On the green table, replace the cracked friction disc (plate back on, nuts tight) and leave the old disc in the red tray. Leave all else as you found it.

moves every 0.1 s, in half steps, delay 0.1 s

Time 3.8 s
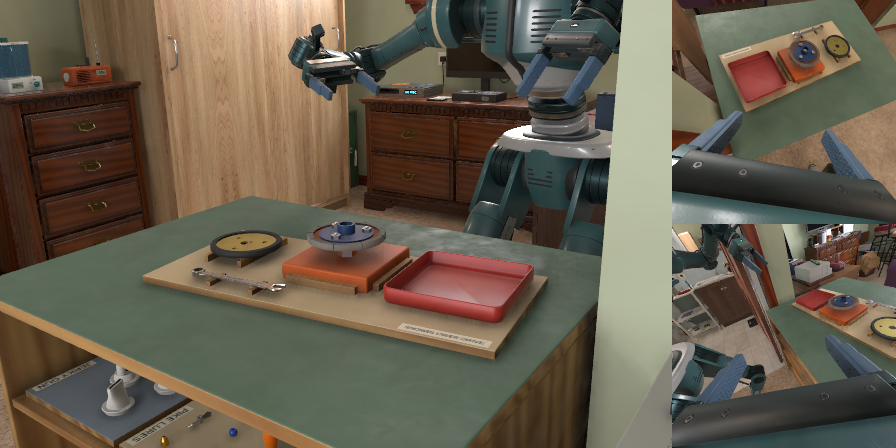C517 R508537613552536422416502446110e518531719 L579532522444580479465500594110e679512515

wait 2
L499500501 B500499502
L496500501500502500500 B501499504
L494500503500504500500 B502498506
L493500501500504500500 B502497508
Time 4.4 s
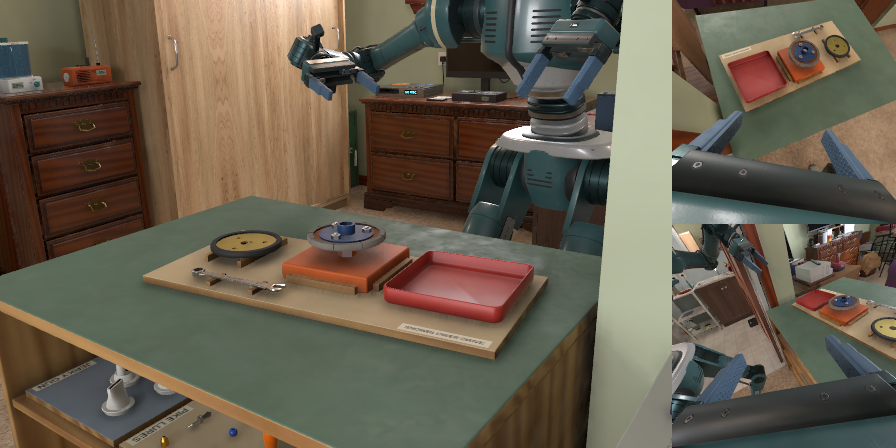C517 R507537612552536423417502445110e517531718 L579532522444580479465501594110e679512516

L491500503500504500500 B502497511
L491500505500504500500 B503496512
L488500505500506500500 B503496514
L486500505500506500500 B504495515
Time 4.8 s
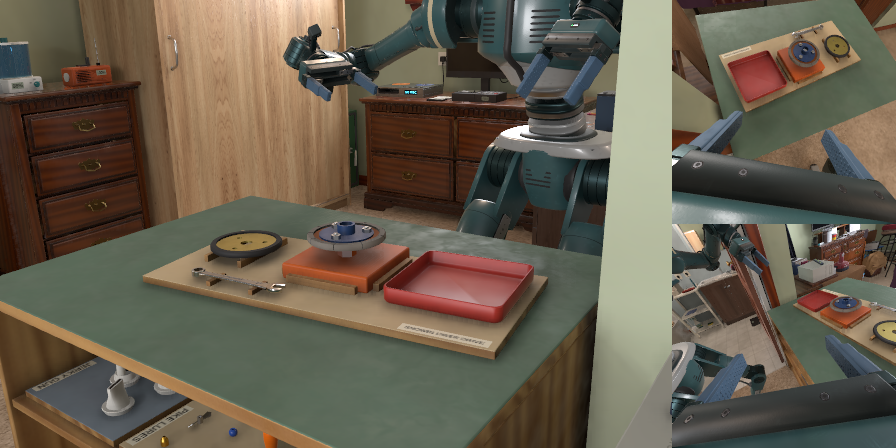C517 R506537609555536424418502442110e513531716 L579532522444580479465500594110e679513517

L487500506500506500500 B504495517
L487500506500508500500 B504494518
L485500507500508500500 B505494520
L484500508500508500500 B505493521
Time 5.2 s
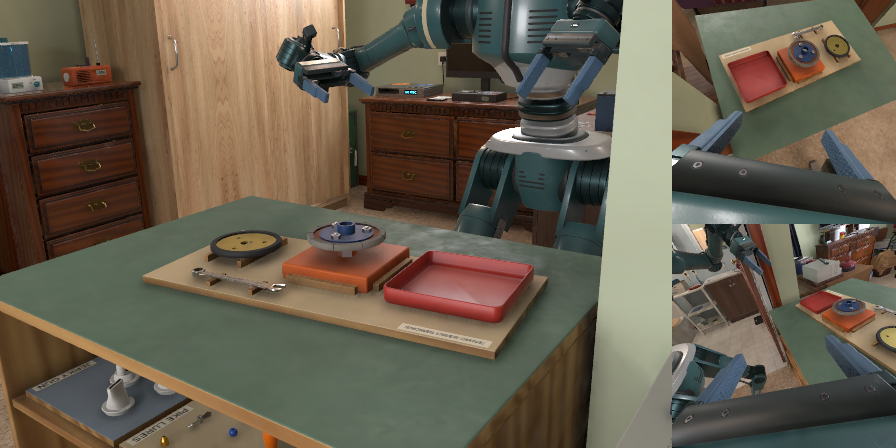C517 R505537604559536427422502438110e507531711 L579532522444580479465500594110e679515520

L482500506500508500500 B505493522
L482500506500508500500 B505493522
L483500507500510500500 B506493523
L481500508500510500500 B506492524
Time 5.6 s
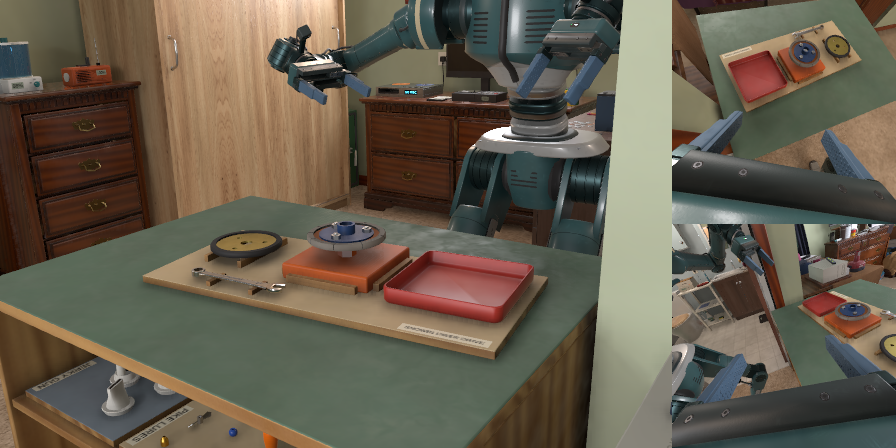C517 R504537597563536431426502433110e498531704 L579532521444580478465501594110e678517523

L480500509500510500500 B506492524
L479500509500510500500 B505492524
L482500509500510500500 B505492524
L482500509500510500500 B506492524
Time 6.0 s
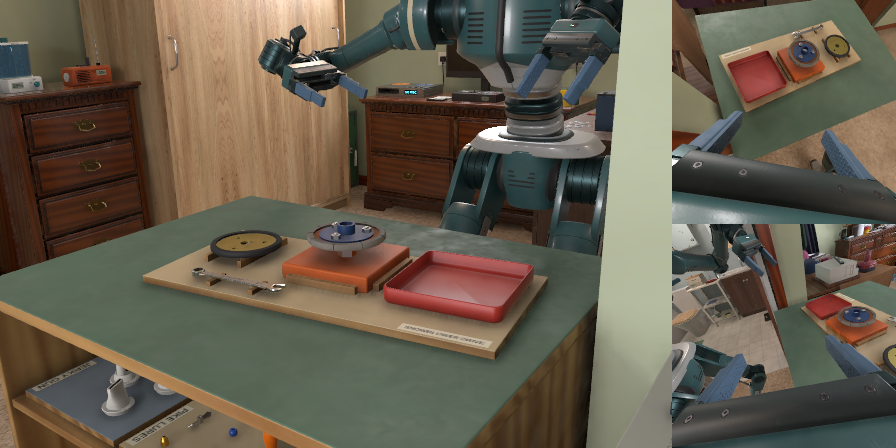C517 R502537590568536436431502428110e489530696 L579532521444580479465500594110e678519527

L482500508500508500500 B506493523
L482500508500508500500 B506493523
L483500507500508500500 B505493522
L484500508500508500500 B505493521
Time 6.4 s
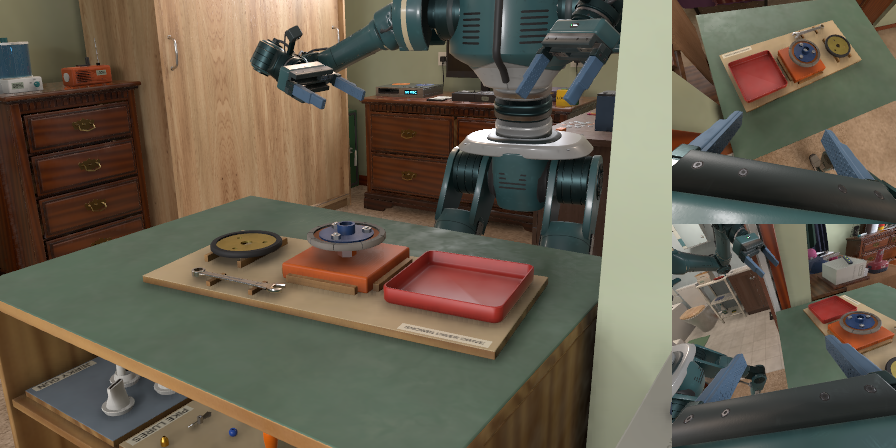C517 R502537583572536441436502423110e481530688 L579532521444580478465501594110e677521530

L484500508500508500500 B505494520
L486500507500508500500 B505494519
L487500506500508500500 B504494518
L487500506500506500500 B503495516
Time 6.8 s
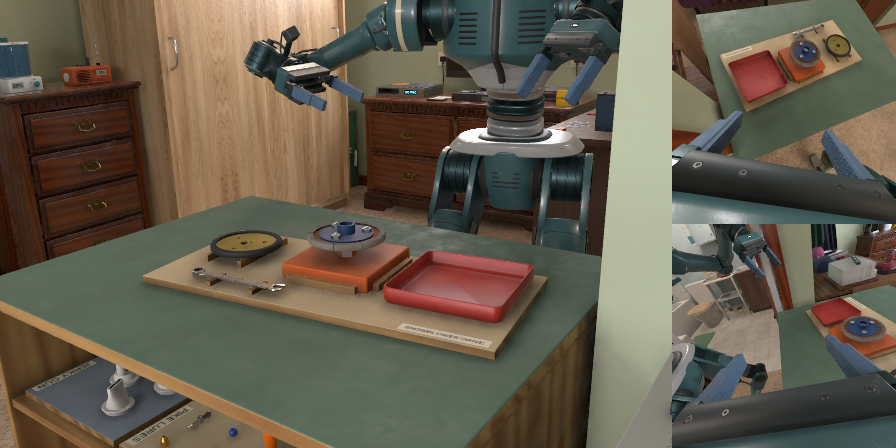C517 R502537576576536446441502419110e475530680 L579532521444580479465501594110e677522533

L489500505500506500500 B503496515
L491500504500506500500 B503496513
L493500503 B503496511
L493500503500504500500 B502497509
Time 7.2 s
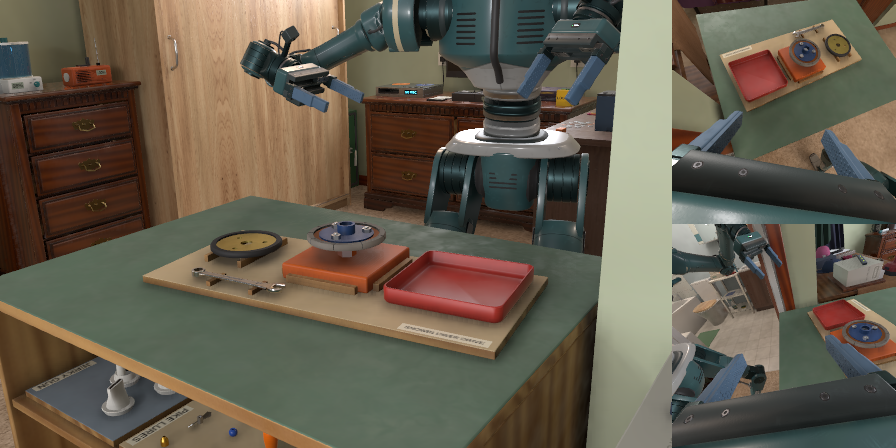C517 R502537572578536449444502417110e470530674 L579532521444580479465501594110e677522536

L494500502 B502498507
L496500501 B501498505
B501499503
hold
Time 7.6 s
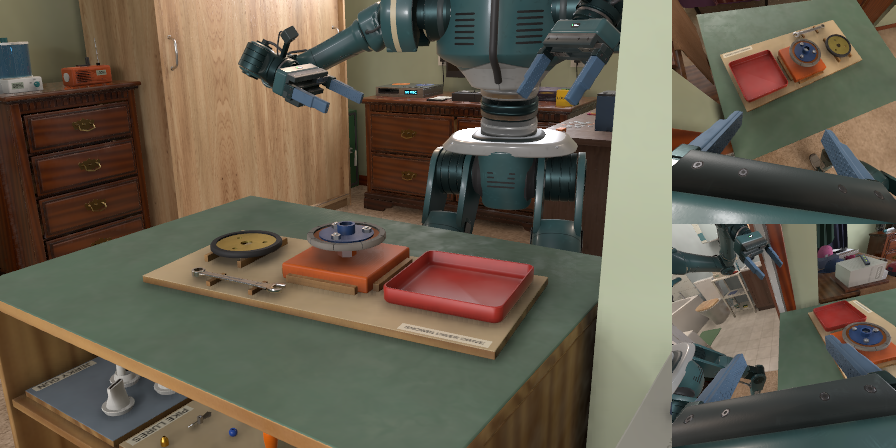C517 R502537570579536450446502416110e468531671 L579532521444580478464501593110e676523537

L498500501500502500500 B500500501
B500499502
L497500503 B501498504
L495500504500502500500 B502498506
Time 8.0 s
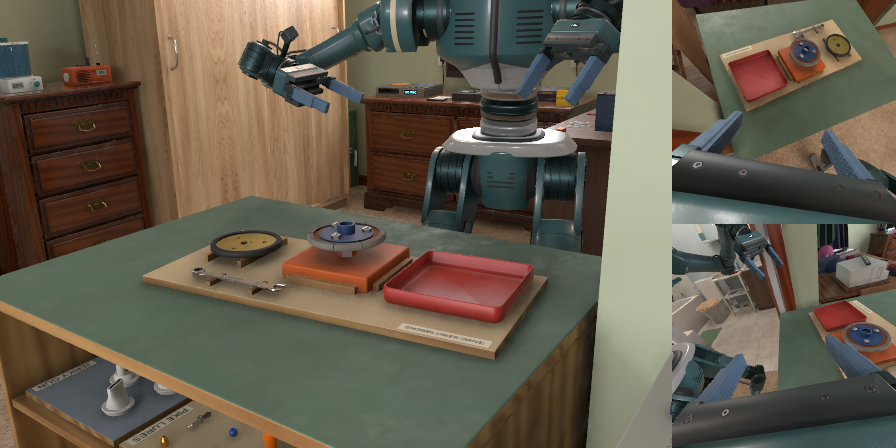C517 R502537570579536451447502416110e468531670 L579532521444580479465501594110e676523537

L494500502500504500500 B502498507
L494500502 B502498508
L492500503500504500500 B502497510
L491500503500504500500 B502496511
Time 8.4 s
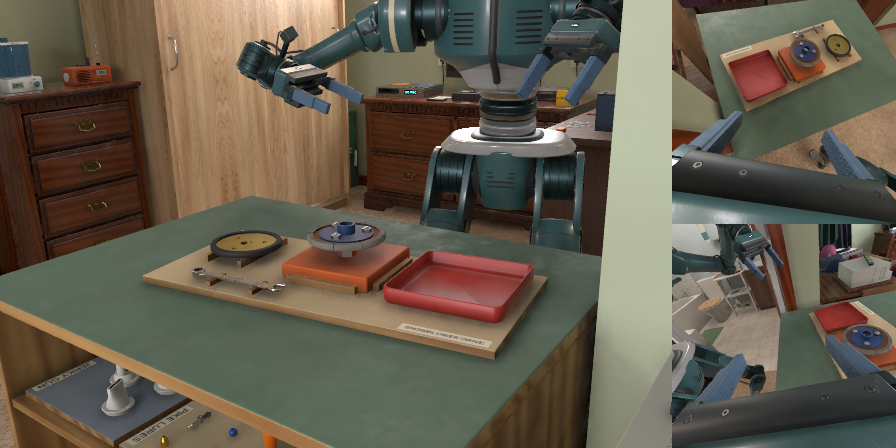C517 R502537567580536453448502414110e466531668 L579532521444580478465501594110e676523538

L490500503500504500500 B503496512
L489500505500506500500 B503496513
L489500505500506500500 B503495514
L489500505500506500500 B503495515
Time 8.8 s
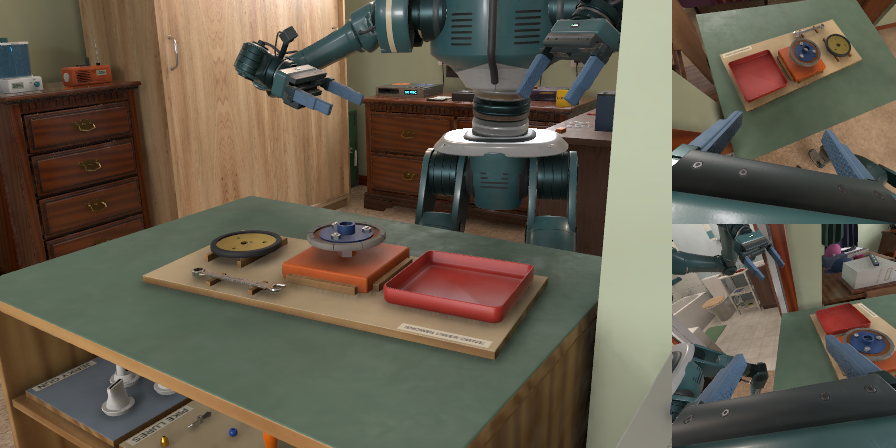C517 R503537564582536456452502412110e463531663 L579532521444580479465500594110e676523540

L487500506500506500500 B504495516
L487500506501508502500 B504495516
L487500505500508500500 B504495517
L487500507500506500500 B504494518
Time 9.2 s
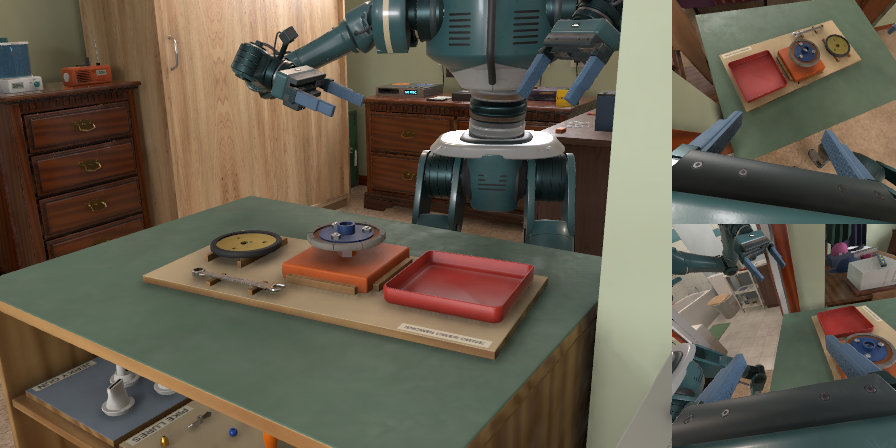C517 R504537559584536460456502410110e459531656 L579532521444580479465500594110e675524542

L487500505500506500500 B504494518
L485500505500508500500 B504494517
L485500507500508500500 B504495517
L487500506500506500500 B505495518
